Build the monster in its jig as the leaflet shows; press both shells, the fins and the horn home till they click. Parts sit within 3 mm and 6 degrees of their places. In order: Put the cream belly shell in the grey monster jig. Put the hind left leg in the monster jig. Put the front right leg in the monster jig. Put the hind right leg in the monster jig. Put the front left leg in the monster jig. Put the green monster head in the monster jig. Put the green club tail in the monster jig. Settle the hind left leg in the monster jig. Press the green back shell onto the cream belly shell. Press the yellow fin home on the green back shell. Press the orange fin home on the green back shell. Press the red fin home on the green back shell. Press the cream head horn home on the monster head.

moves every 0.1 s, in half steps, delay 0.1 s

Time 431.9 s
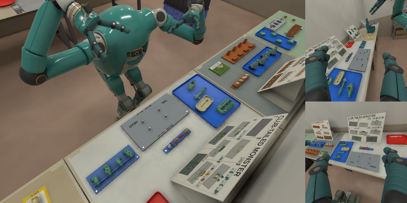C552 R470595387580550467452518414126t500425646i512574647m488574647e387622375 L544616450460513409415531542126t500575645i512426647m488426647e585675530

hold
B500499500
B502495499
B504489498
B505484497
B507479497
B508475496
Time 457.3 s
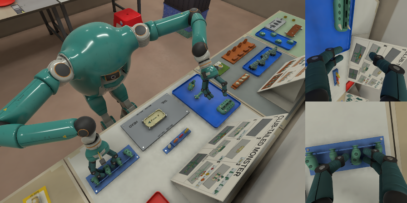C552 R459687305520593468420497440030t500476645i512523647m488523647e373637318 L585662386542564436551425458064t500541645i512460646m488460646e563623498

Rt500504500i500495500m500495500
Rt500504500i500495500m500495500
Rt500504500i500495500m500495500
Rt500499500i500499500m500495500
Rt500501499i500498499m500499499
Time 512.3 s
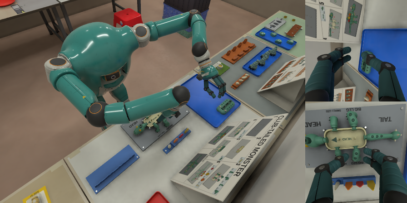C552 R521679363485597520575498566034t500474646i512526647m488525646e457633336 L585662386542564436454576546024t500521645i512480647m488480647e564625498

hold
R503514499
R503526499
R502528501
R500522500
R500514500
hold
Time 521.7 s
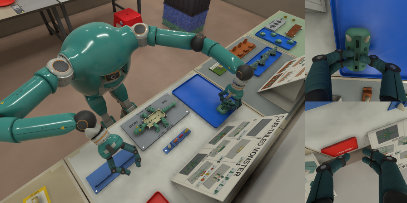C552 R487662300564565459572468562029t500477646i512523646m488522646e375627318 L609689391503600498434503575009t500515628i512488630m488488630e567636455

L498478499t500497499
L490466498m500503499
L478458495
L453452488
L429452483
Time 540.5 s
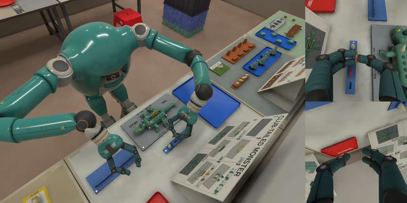C552 R487662300564565459572468562029t500477646i512523646m488522646e375627318 L530677339455577454432504573000t500510629i512493631m488492630e561648439

L426470561
L423486564
L426500561
L433510556
L448516542
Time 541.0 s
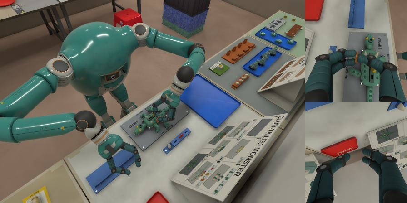C552 R487662300564565459572468562029t500477646i512523646m488522646e375627318 L509670357456577454432504573000t500510629i512493631m488492630e565646449

L469522525501500503500
L487520509e500504504
L497512503
hold
hold
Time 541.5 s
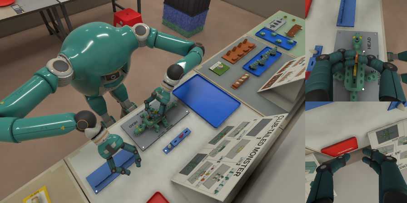C552 R487662300564565459572468562029t500477646i512523646m488522646e375627318 L503674361455577454432503573000t500510629i512493631m488492630e566647451

L501502498502500501500
L501506498504500502500
L501508498
L501510498502500501500
L500512500
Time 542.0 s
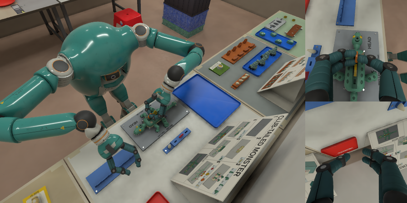C552 R487662300564565459572468562029t500477646i512523646m488522646e375627318 L503675361454577456432501573000t500510629i512493631m488492630e565648451

L500512500
hold
hold
L500508500
L500514500501500498500
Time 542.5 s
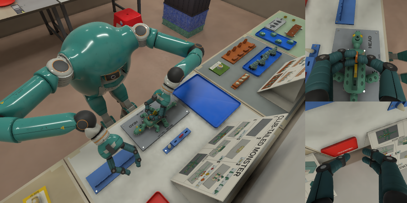C552 R487662300564565459572468562029t500477646i512523646m488522646e375627318 L503677361454577456432501573000t500510629i512493631m488492630e565649451

L500518500
L500524500
L500528500
L499530502
L501530503
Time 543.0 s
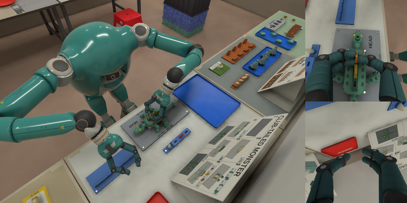C552 R487662300564565459572468562029t500477646i512523646m488522646e375627318 L503677361455577455432503573001t500510628i512492630m488492630e565649451

hold
L501518503
L501506503
L499498502
L500490500
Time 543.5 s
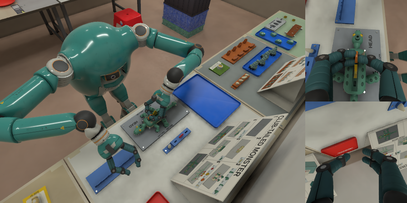C552 R487663300564565459572468562029t500477646i512523646m488522646e375627318 L503678361455578456432502573001t500510629i512492630m488492630e565649450

L500490500
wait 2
L499496502500500500500t500494496i500506497m500505497
L499498502t500500499i500501500m500501500
Lt500502500i500498500m500499500
L499496502t500503500i500497500m500497500
L499484502t500504499i500496499m500496499
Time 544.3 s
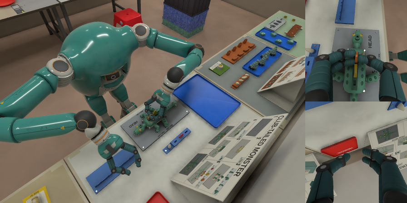C552 R487662300564565459572468562029t500477646i512523646m488522646e375627318 L503677361455578456432501573003t500511629i512491631m488491631e565649450

L504474502503500499500t500506500i500493499m500493499
L516468494508500493500
L532468483511500485500m500496500
L546474475516500479500
L557482471521500477500
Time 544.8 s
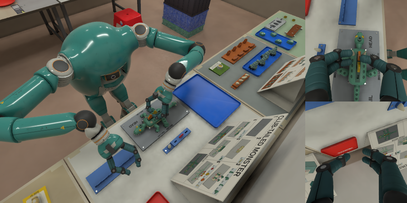C552 R487662300564565459572468562029t500477646i512523646m488522646e375627318 L508669359460583461432502573016t500517629i512484630m488483630e564640444

L561488466522500475500
L564496465520500474500
L566504466521500472500
L566514466521500472500
L565528463520500474500
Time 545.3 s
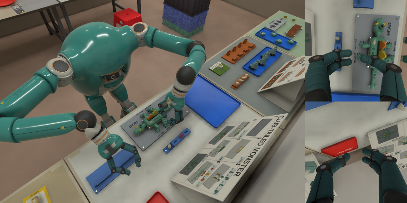C552 R487662300564565459572469562029t500477646i512523646m488522646e375627318 L524668351479595478433502574017t500518629i512484630m488483630e559632433

L562540464520500474500
L552552473517500477500
L539560480513500482500
L523554488509500489500
L510538492505500494500
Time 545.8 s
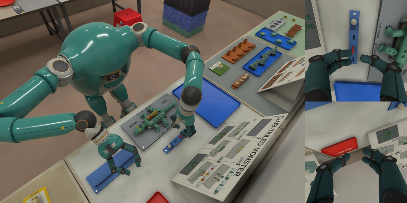C552 R487662300564565459572469562029t500477646i512523646m488522646e375627318 L540681344500600496434503575017t500518629i512484630m488483630e549633419

L503520497
hold
L502500501
hold
L500502500
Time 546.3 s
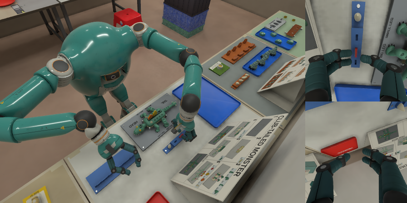C552 R487662300564565459572468562029t500477646i512523646m488522646e375627318 L541685343502600498434503575017t500518629i512484630m488483630e549634419

L500512500
L501524498
L499528497
L498524499
L500514500
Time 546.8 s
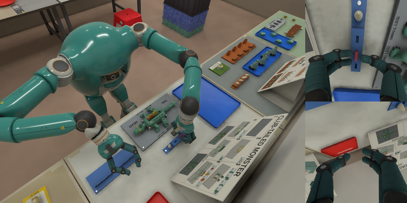C552 R487662300564565459572468562029t500477646i512523646m488522646e375627318 L541690343502600498434503575017t500518629i512484630m488483630e549636419

L500504500498500499500
L500500500
hold
Lt500495500i500504500m500504500
Lt500494500i500505500m500505500
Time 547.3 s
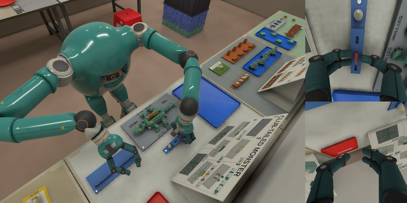C552 R487662300564565459572468562029t500477646i512523646m488522646e375627318 L541691343503600497434504575016t500517629i512484630m488484630e549637419

hold
Lt500496500i500505500m500505500
Lt500497500i500505500m500505500
Lt500497500i500505500m500505500
Lt500501500i500501500m500501500
